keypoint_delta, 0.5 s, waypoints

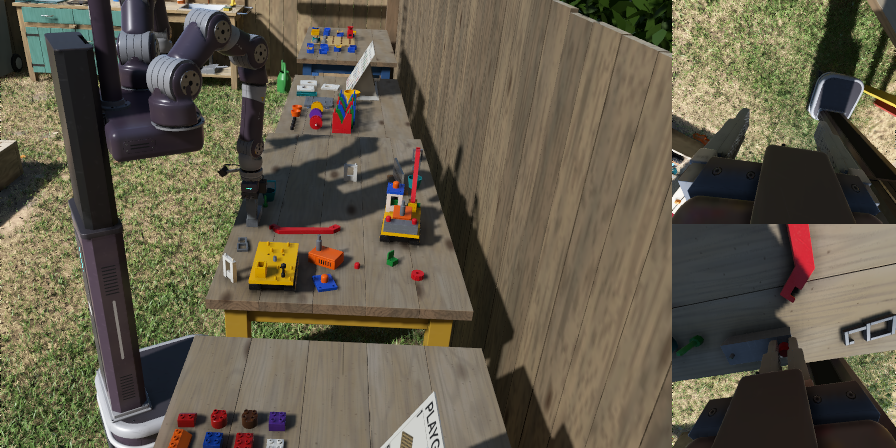R -228 838 1661, 0 100 0, -2 0 -100, 15. L -590 608 2130, 0 100 0, 49 0 -87, 94. Base. Camera 1677, 2 46 89, 100 -4 0

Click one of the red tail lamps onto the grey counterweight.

R500495500500500486500500515 L502500501499500500499499500 B500500500
